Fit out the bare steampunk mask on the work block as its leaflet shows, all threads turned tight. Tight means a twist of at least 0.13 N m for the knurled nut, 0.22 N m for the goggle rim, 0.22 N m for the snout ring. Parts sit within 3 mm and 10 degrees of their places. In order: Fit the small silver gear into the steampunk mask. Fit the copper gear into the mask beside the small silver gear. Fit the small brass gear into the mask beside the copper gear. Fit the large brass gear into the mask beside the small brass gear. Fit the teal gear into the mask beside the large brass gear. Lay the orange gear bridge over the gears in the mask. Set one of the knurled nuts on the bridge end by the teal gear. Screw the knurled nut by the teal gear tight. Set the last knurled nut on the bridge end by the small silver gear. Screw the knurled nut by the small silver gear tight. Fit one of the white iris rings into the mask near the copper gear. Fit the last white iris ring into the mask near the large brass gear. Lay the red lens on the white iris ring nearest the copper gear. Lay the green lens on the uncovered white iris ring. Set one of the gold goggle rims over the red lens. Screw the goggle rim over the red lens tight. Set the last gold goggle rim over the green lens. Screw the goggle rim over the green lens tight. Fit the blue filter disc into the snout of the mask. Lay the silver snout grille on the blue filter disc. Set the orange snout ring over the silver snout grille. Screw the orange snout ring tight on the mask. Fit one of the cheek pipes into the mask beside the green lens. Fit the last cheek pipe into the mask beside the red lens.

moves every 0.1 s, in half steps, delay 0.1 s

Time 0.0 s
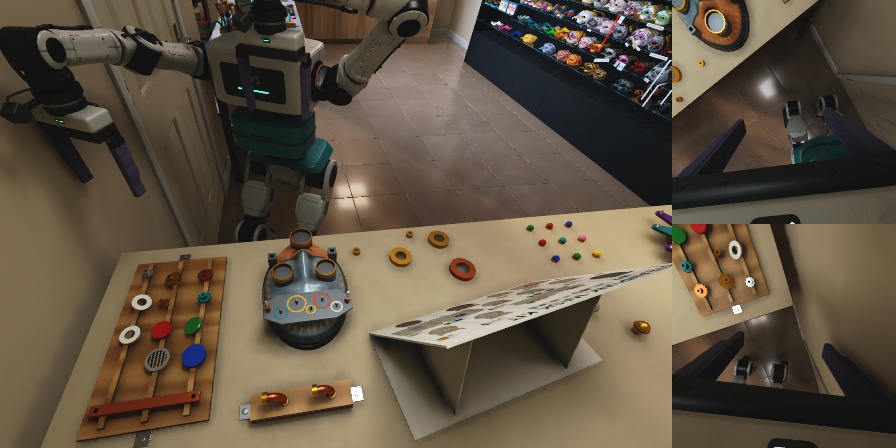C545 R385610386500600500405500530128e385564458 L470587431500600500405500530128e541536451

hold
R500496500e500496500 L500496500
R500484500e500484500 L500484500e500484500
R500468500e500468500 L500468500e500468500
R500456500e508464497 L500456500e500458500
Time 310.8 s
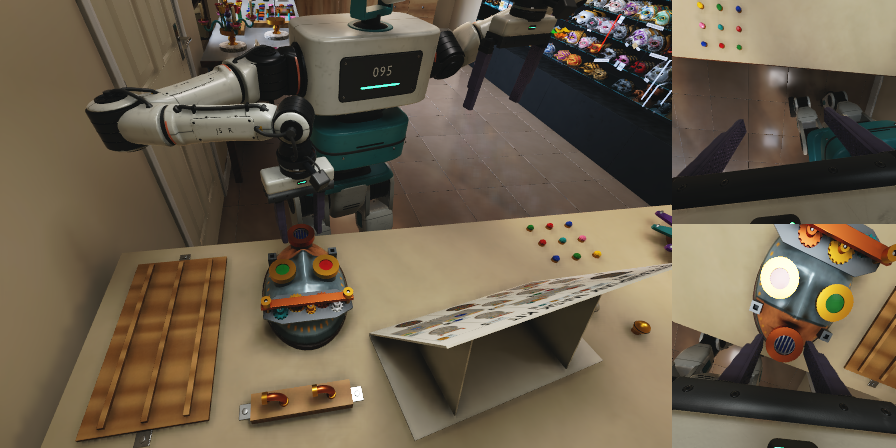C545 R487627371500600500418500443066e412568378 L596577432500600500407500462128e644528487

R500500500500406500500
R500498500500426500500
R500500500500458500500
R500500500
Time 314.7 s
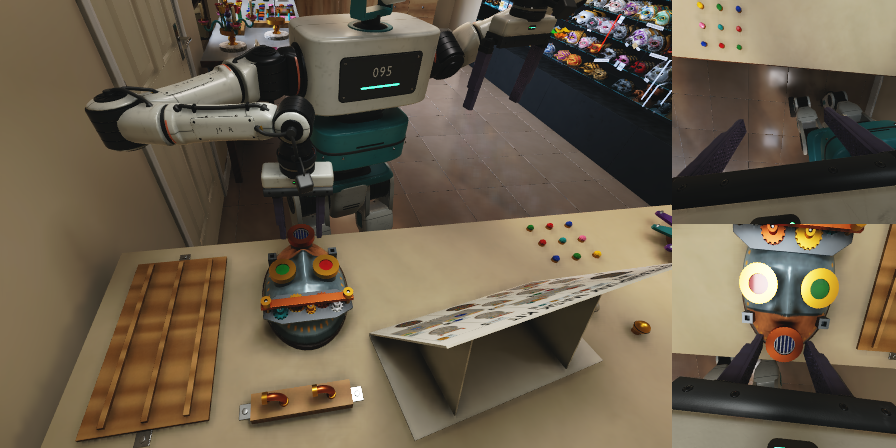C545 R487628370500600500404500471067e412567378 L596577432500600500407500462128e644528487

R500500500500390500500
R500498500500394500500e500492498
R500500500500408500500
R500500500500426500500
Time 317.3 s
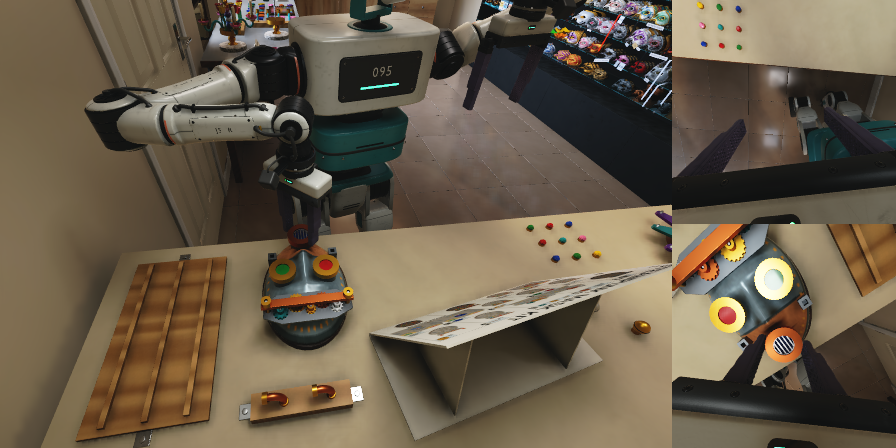C545 R486628370500600499428500569059e412567378 L595577432500600500407500462128e644528487

R502500502502544500500
hold
hold
R502500502500500500510
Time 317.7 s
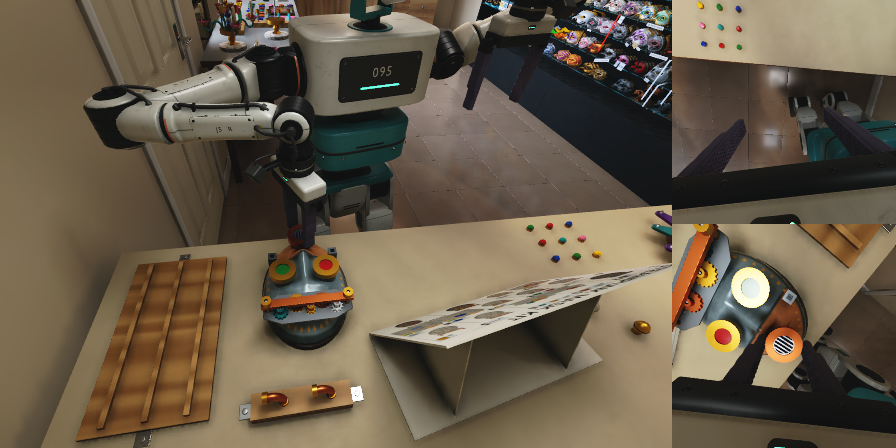C545 R486628370500600500443500582059e412566378 L596577432500600500407500462128e644528487

R502500502500500500507
hold
hold
hold
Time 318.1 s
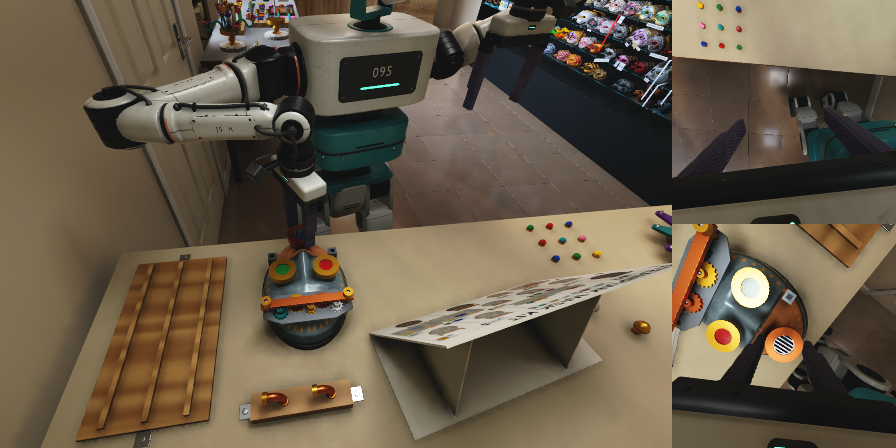C545 R487628371500600500443500582069e412566378 L596577432500600500407500462128e644528487

hold
R500500500500494500500
R500500500500468500500
R500500500500438500500
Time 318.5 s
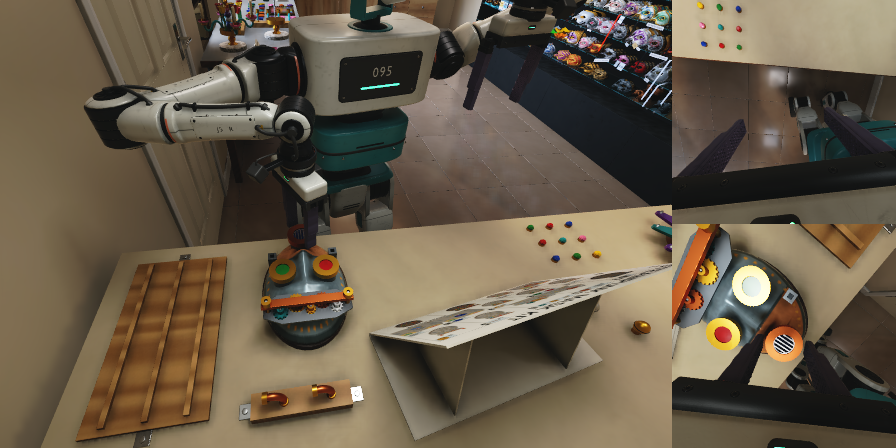C545 R487628371500600500435500576066e412566378 L596577432500600500407500462128e644528487

R500500500500414500500
R500500500500398500500
R500500498500392500500
R500500498500392500500
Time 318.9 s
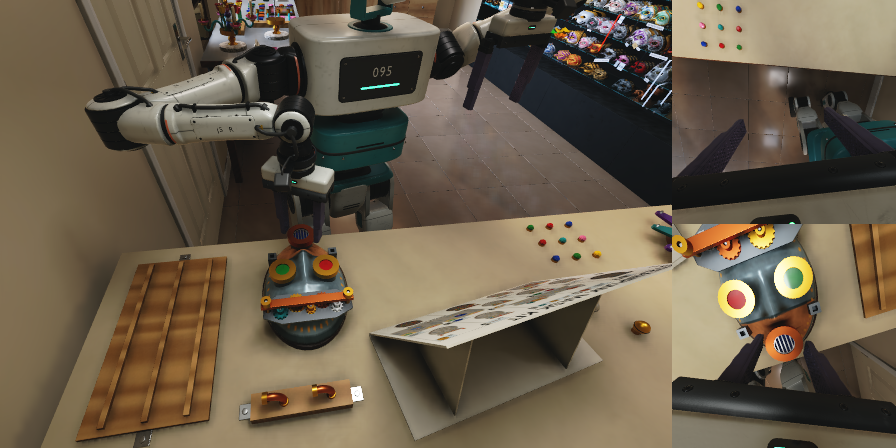C545 R487628371500600500401500512066e412567378 L596577432500600500407500462128e644528487

R500500500500392500500e500496500
R500500500500392500500
R500498500500392500500
R500500500500394500500
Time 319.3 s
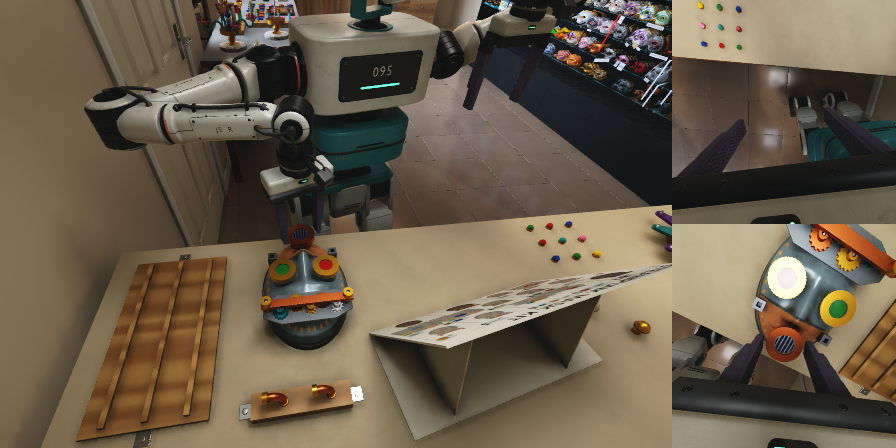C545 R487627370500600500424500434066e412567378 L596577432500600500407500462128e644528487

R500500500500406500500
R500500500500426500500
R500500500500458500500
R500500500500486500500
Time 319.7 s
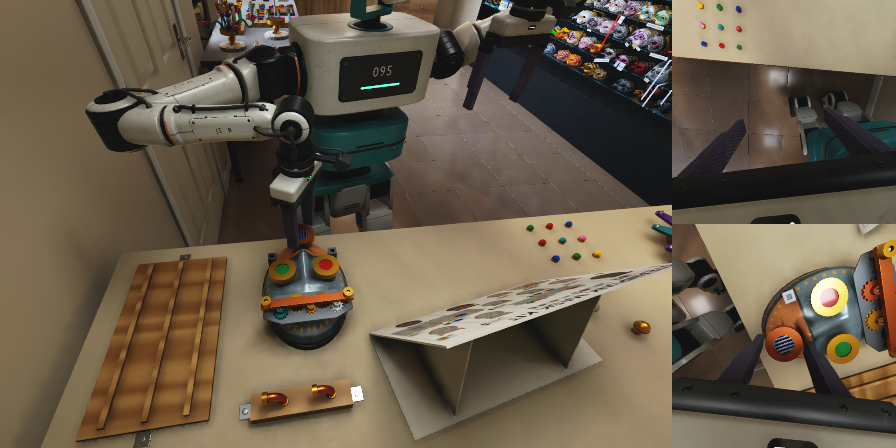C545 R487627370500600500470500405066e412568378 L596577432500600500407500462128e644528487

hold
R500500500500500500486
hold
hold
hold
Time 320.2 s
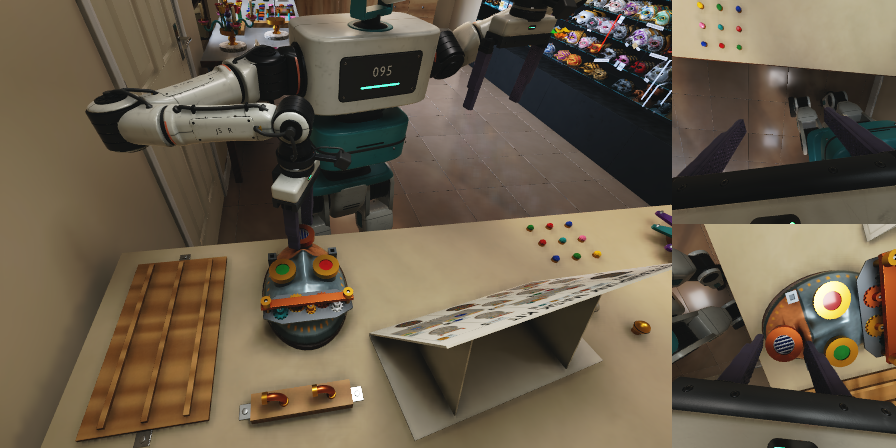C545 R487627370500600500471500404059e412568378 L596577432500600500407500462128e644528487

hold
hold
R500500500500526500500
R500500500500554500490e500494500
R500500500500572500500
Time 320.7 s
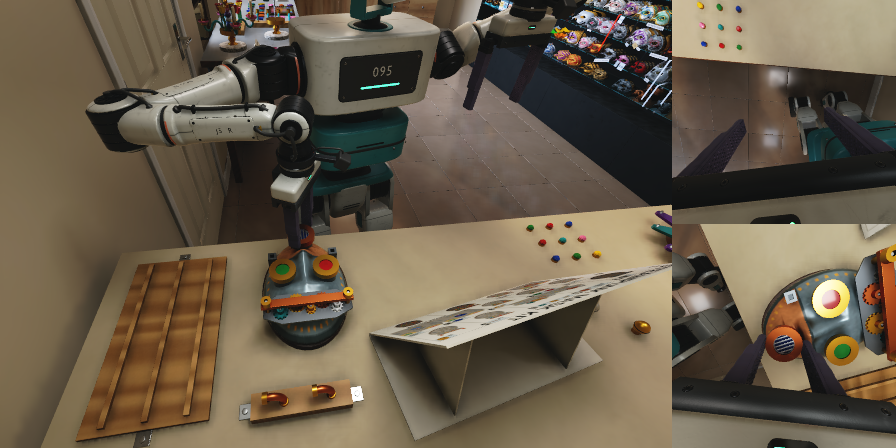C545 R487627370500600500458500409059e412567378 L596577432500600500407500462128e644528487

R500500500500584500500
R500500500500588500500
R500500500500586500500
R500500500500570502500
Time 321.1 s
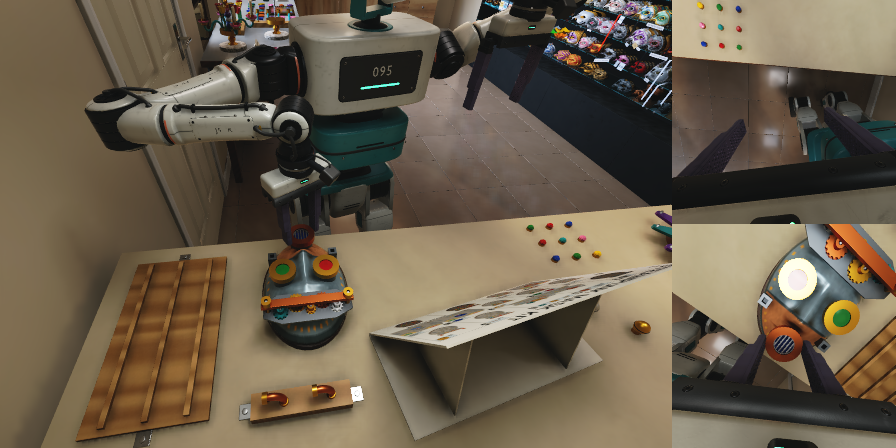C545 R487627370500600500412500452058e412568378 L596577432500600500407500462128e644528487

R500500500500552500500
R500500502500544500500e500494500
R502500502500542500500
R502500502502532500500
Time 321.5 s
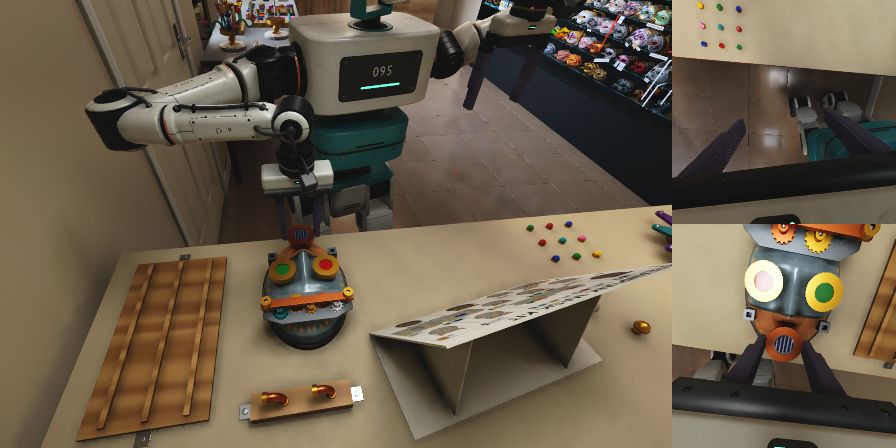C545 R486627370500600499401500490059e412567378 L596577432500600500407500462128e644528487

R500500500500486500500
hold
hold
hold
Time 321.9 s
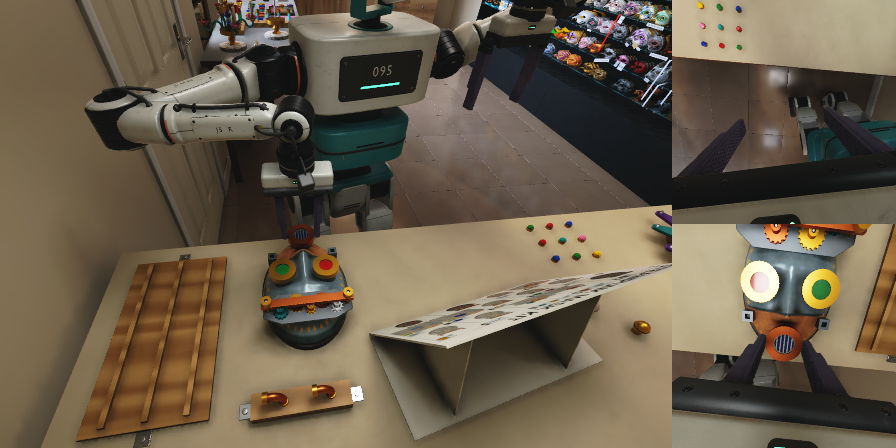C545 R486627371500600500401500488059e412567378 L596577432500600500407500462128e644528487

hold
R500500498500528500500
R500500498500558500500
R500500500500572500490
R500500500500572500490
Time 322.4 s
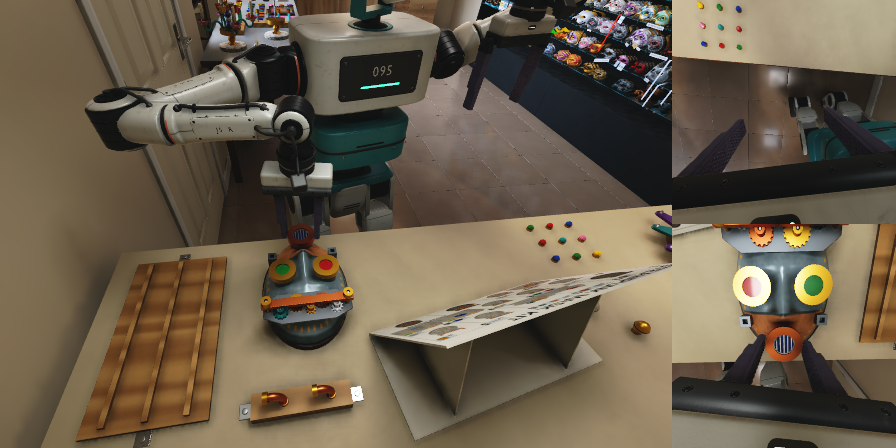C545 R486627370500600499401500515060e412567378 L596577432500600500407500462128e644528487

R500500500500572500490
R500500500500568500500
R500500500500544500500
hold
